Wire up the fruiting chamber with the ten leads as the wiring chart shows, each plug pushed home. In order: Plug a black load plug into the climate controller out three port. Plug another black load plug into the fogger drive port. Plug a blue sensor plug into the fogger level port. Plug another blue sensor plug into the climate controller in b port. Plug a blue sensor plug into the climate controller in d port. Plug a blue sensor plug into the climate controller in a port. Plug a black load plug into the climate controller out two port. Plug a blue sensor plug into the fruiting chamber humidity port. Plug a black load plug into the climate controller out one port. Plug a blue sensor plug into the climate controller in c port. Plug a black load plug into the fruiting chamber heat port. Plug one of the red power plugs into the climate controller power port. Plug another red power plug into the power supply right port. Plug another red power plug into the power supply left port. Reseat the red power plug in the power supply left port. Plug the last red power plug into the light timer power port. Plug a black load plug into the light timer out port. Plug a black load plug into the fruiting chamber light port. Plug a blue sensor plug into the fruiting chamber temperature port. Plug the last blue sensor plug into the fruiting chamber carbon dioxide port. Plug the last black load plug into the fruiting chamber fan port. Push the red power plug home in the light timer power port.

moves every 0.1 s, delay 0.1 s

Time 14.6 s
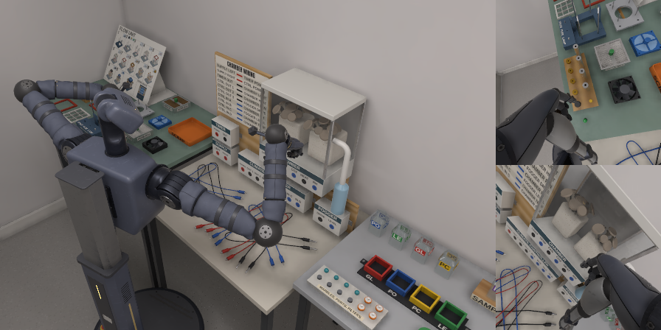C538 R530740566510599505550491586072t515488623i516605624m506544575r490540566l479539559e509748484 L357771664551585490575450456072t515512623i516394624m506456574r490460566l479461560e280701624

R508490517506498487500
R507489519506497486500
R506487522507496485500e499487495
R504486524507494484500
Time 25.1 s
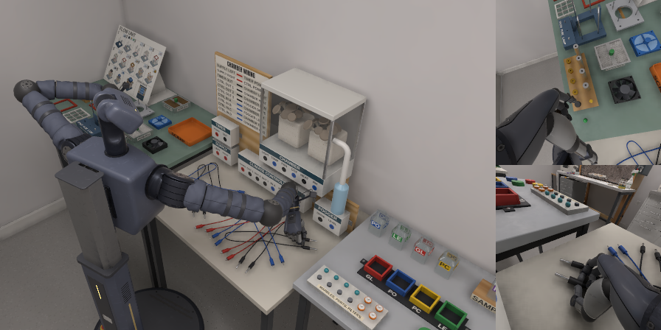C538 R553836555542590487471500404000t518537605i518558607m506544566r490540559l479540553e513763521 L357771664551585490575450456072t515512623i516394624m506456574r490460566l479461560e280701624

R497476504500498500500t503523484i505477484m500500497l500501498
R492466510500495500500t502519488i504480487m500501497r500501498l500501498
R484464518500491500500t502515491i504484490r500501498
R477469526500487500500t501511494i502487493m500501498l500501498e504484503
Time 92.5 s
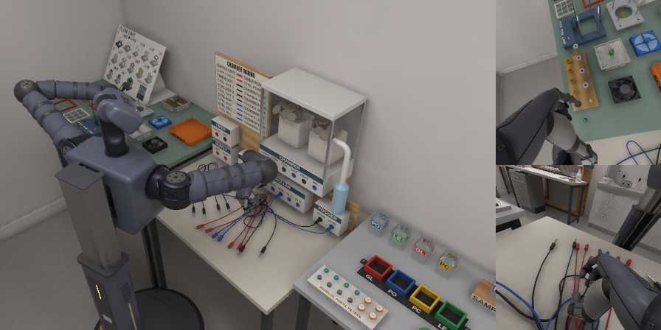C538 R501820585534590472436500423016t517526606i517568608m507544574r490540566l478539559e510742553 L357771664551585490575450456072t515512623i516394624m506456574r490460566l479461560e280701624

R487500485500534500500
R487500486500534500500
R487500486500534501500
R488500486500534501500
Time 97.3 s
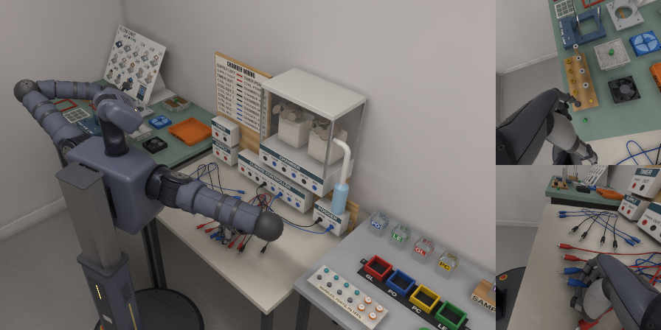C538 R466836556457590488472500596001t517535605i518558607m507544564r490541557l479540552e510741484 L357771664551585490575450456072t515512623i516394624m506456574r490460566l479461560e280701624

Rm500501499r499501499l500501499
hold
hold
Rr500502500
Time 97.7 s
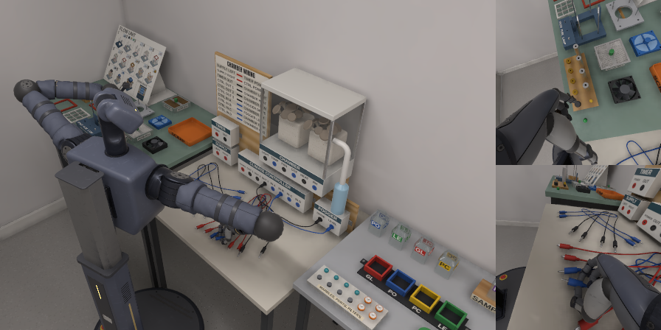C538 R466836556457590488472500596001t517535605i518558607m507545562r490542556l478542551e510741484 L357771664551585490575450456072t515512623i516394624m506456574r490460566l479461560e280701624

hold
hold
hold
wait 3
R500491500
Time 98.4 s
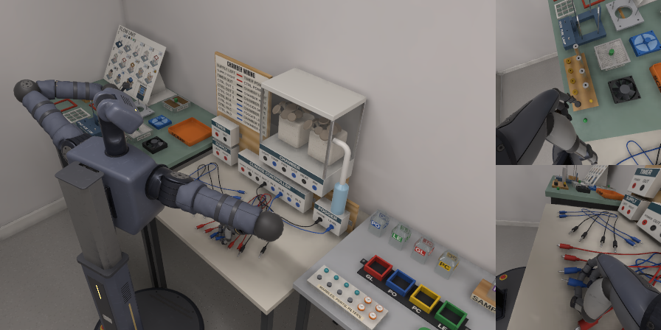C538 R466836556457590488472500596001t517535605i518558607m507545562r490543556l478542551e510741484 L357771664551585490575450456072t515512623i516394624m506456574r490460566l479461560e280701624

R501481500500499500500
R507471503500497500500
R513465506500495500500
R515469507500493500500t502514492i503485491
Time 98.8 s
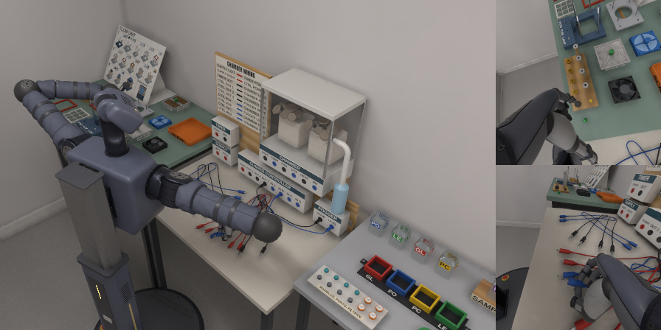C538 R466831557458590487470500596001t517535605i518558607m507545562r490543556l478542551e508739480 L357771664551585490575450456072t515512623i516394624m506456574r490460566l479461560e280701624

R514477507500494501500t503517490i504483489
R509488505500496501500t503519488i504481487
R503496501t503521486i505479485
Rt503524484i505477483
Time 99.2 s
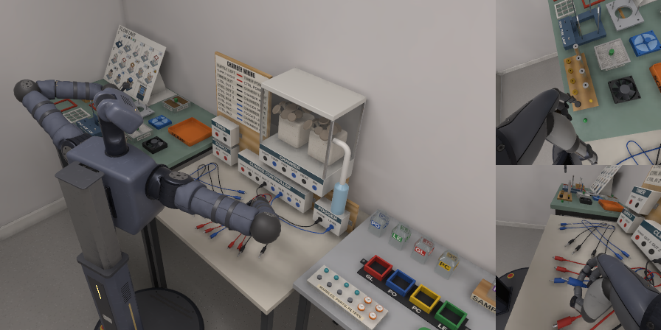C538 R473819559458589484462499592001t518536605i519558607m507545562r490543556l478542551e507737478 L357771664551585490575450456072t515512623i516394624m506456574r490460566l479461560e280701624

Ri506476482
hold
hold
hold
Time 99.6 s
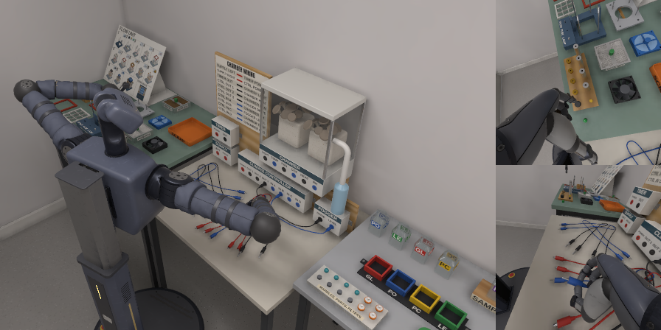C538 R473819559458589483462499592000t518536605i519558607m507545562r490543556l478542551e507737478 L357771664551585490575450456072t515512623i516394624m506456574r490460566l479461560e280701624

hold
hold
hold
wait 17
R504500503500494500500
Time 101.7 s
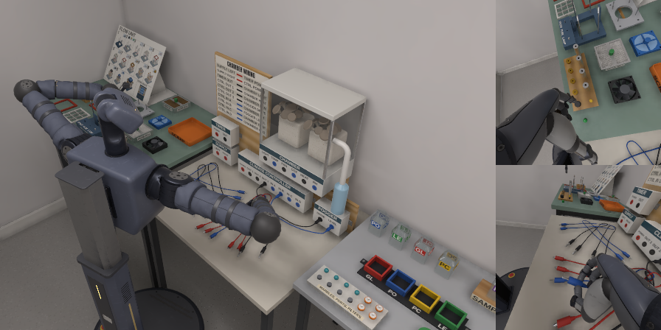C538 R473819559458589483462499592000t518536605i519558607m507545562r490543556l478542551e507737478 L357771664551585490575450456072t515512623i516394624m506456574r490460566l479461560e280701624

R509500505500486499500
R513500508500479499500
R515499509500474500500
R516499510500470500500e515507540
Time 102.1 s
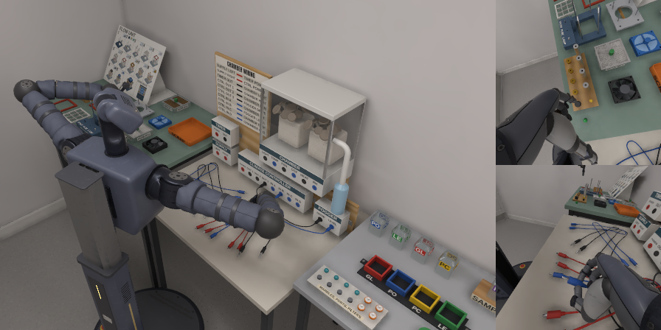C538 R476819561463590476445500584000t518536605i519558607m507545562r490543556l478542551e510739485 L357771664551585490575450456072t515512623i516394624m506456574r490460566l479461560e280701624

R518500510500469499500e514503545
R518500510500469499500e511504546
R518499509500468499500
R517500509500468499500
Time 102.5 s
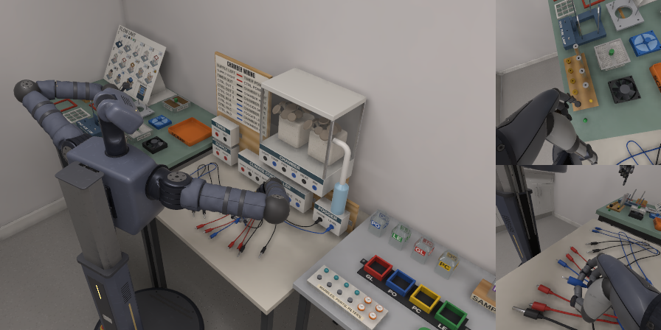C538 R485819565480590462411499546000t518536605i519558607m507545562r490543556l478542551e516742503 L357771664551585490575450456072t515512623i516394624m506456574r490460566l479461560e280701624

R517500510500469500500
R517500509500469500500
R518499509500469499500
R518499508500468499500
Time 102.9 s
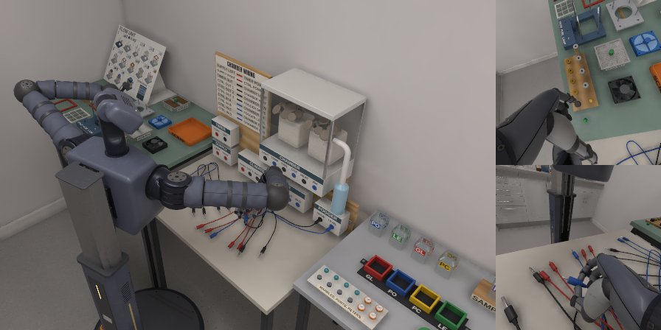C538 R494819569499590457400499500000t518536605i519558607m507545562r490543556l478542551e517744521 L357771664551585490575450456072t515512623i516394624m506456574r490460566l479461560e280701624

R517500508500468499500
R517500508501469500500
R517500508501469500500e496495524
R518499508500468499500
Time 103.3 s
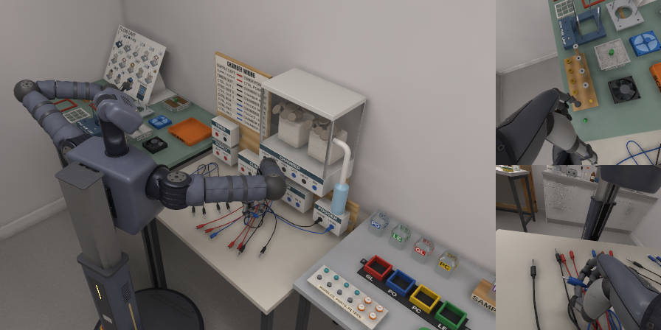C538 R503818572519591463411500454000t518536605i519558607m507545562r490543556l478542551e516744534 L357771664551585490575450456072t515512623i516394624m506456574r490460566l479461560e280701624

R518499508500468499500
R518500508500469500500
R518500507500469500500
R518499507500468500500
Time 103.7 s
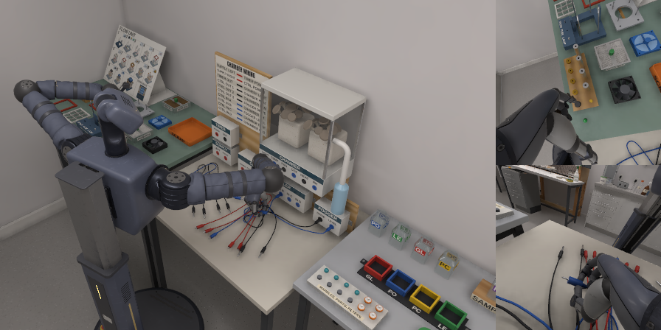C538 R511818576534591476442500418000t518536605i519558607m507545562r490543556l478542551e514742542 L357771664551585490575450456072t515512623i516394624m506456574r490460566l479461560e280701624

R518499507501468500500
R518500507501469500500
R519500507500469500500
R520500507500469500500e502489495
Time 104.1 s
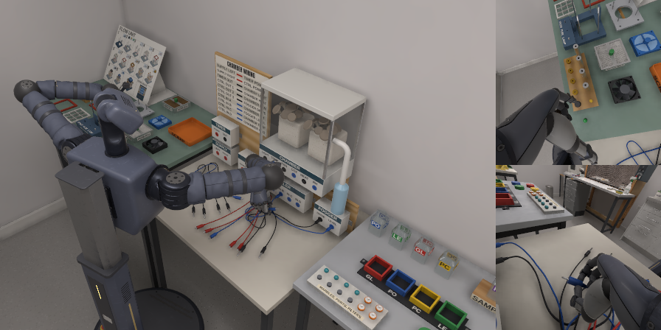C538 R520818580541591495487501401000t518536605i518558607m507545562r490543556l478542551e514740542 L357771664551585490575450456072t515512623i516394624m506456574r490460566l479461560e280701624

R520501508500469500500
R520502508500468500500
R520503507500469500500
R519504507500471500500
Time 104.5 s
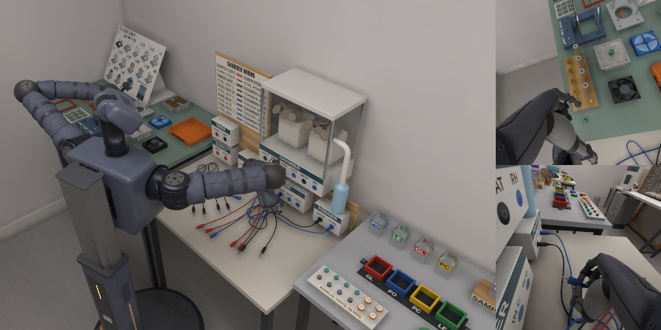C538 R527819584539591512528500404000t518536605i519558607m507545562r490543556l478542551e515736538 L357771664551585490575450456072t515512623i516394624m506456574r490460566l479461560e280702624

R519507508500473500500
R520511508500478500500e503508483 Le499500500
R520514508500484499500
R517513506501491499500
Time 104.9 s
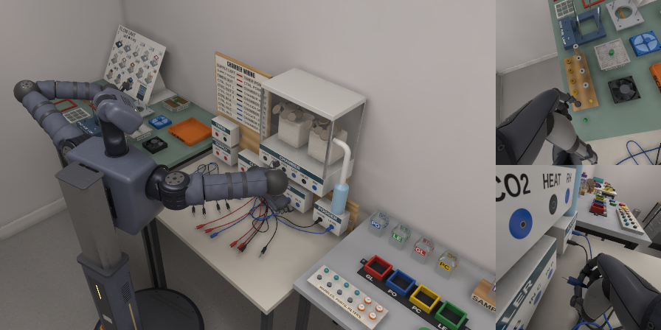C538 R537823588530592526565500424000t518536605i519558607m507545562r490543556l478542551e517736531 L357771664551585490574450456072t515512623i516394624m506456574r490460566l479461560e280702624

R512510504
R505505502500499500500
R501502500
hold
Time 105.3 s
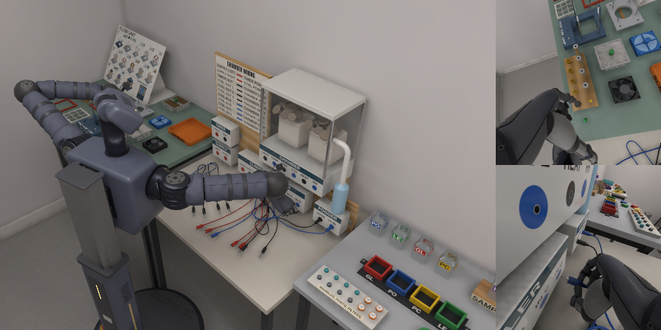C538 R541827590529591529570500428000t518536605i519558607m507545562r490543556l478542551e517738531 L357771664551585490575450456072t515512623i516394624m506456574r490460566l479461560e280702624

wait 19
Ri506476481
hold
hold
hold
hold
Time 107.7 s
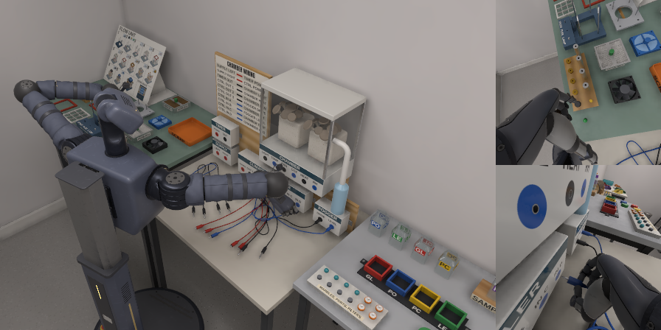C538 R541827590529591529570500428000t518536605i519558607m507545562r490543556l478542551e517738531 L357771664551585490575450456072t515512623i516394624m506456574r490460566l479461560e280702624

hold
hold
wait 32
R502505501499504501500
R504509502498508502500
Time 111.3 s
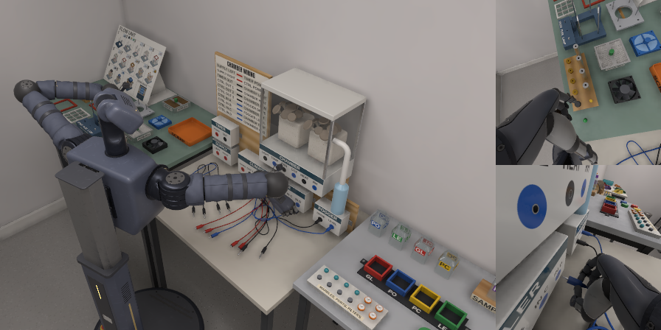C538 R541827590529591528569500428000t518536605i519558607m507545562r490543556l478542551e517738531 L357771664551585490575450456072t515512623i516394624m506456574r490460566l479461560e280702624

R503506502499506502500
R501502500
Rt501523484
hold
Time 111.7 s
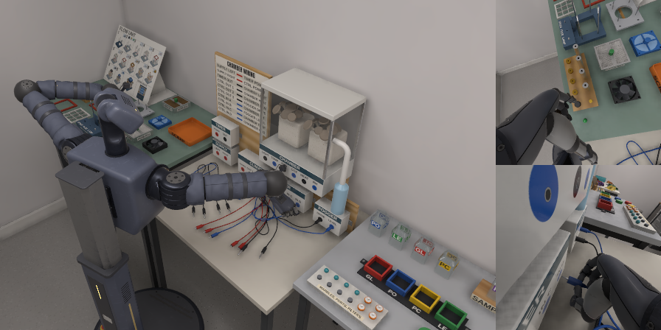C538 R542829591529592525564501423000t518536605i519558607m507545562r490543556l478542551e516740534 L357771665551585490575450456072t515512623i516394624m506456574r490460566l479461560e280702624

hold
hold
hold
hold
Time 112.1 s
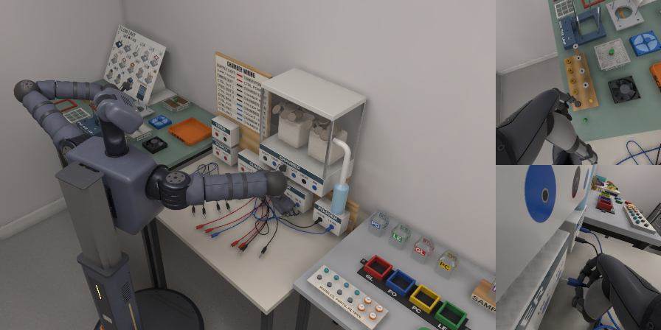C538 R542829590529592525564501423000t516536605i519558607m507545562r490543556l478542551e516740534 L357771664551585490575450456072t515512623i516394624m506456574r490460566l479461560e280702624

hold
hold
hold
hold
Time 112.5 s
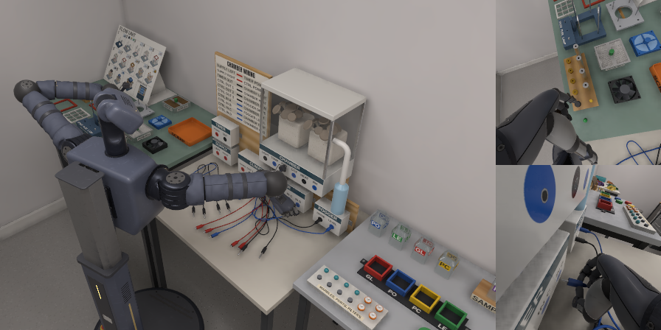C538 R542829590529592525564501423000t515536605i519558607m507545562r490543556l478542551e516740534 L357771664551585490575450456072t515512623i516394624m506456574r490460566l479461560e280702624

hold
hold
hold
hold
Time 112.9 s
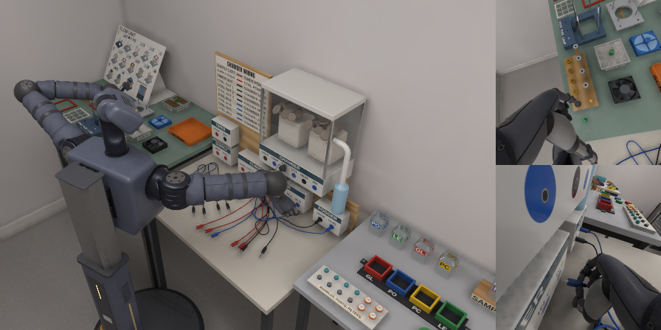C538 R542829590529592525564501423000t514536605i519557606m507545562r490543556l478542551e516740534 L357771664551585490575450456072t515512623i516394624m506456574r490460566l479461560e280702624

hold
R500500500501505498500t506523484
R500501500501509497500
R500501501501510497500
R501501501502509497500
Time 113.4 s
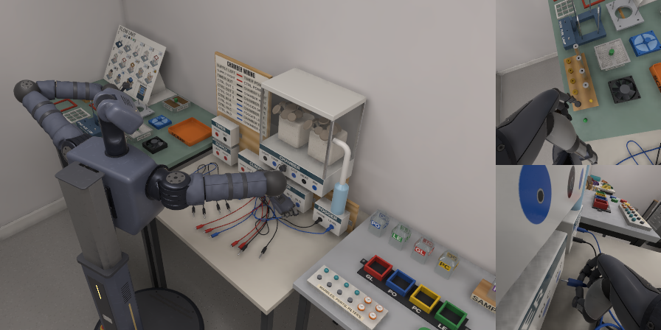C538 R542829590533591524559500419000t515536605i519557606m507545562r490543556l478542551e516741536 L357771664551585490575450456072t515512623i516394624m506456574r490460566l479461560e280702624

R501501502502506497500
R503500502502502497500
R503497503
R503495502501498499500
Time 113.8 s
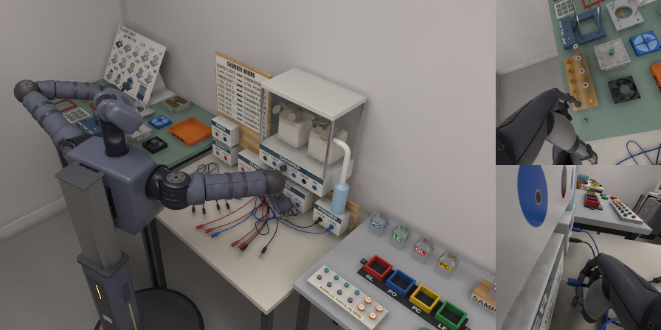C538 R543829591539589523551500414000t516536605i519557606m507545562r490543556l478542551e515742538 L357771664551585490575450456072t515512623i516394624m506456574r490460566l479461560e280702624

R503493503500496499500
R503494503500494499500
R503496503
hold
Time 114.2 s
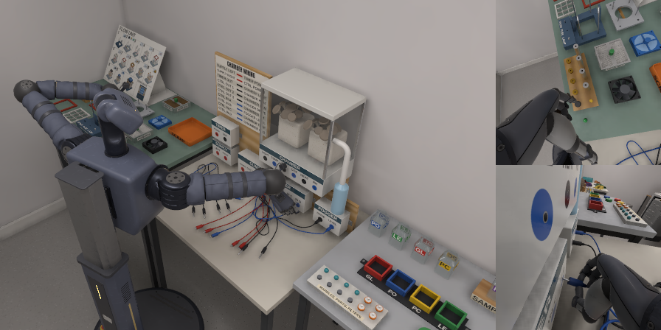C538 R544827592539588526556500417000t516536605i519558606m507545562r490543556l478542551e515741537 L357771664551585490574450456072t515512623i516394624m506456574r490460566l479461560e280702624

hold
hold
hold
hold
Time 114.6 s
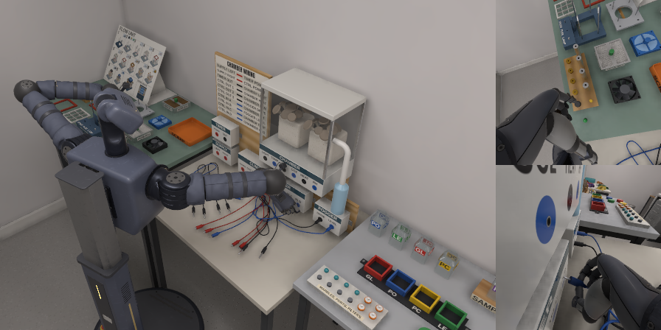C538 R544827592539588526556500417000t516536605i519558606m507545562r490543556l478542551e515741537 L357771664551585490575450456072t515512623i516394624m506456574r490460566l479461560e280702624

Rt506523484i506476482
hold
hold
hold
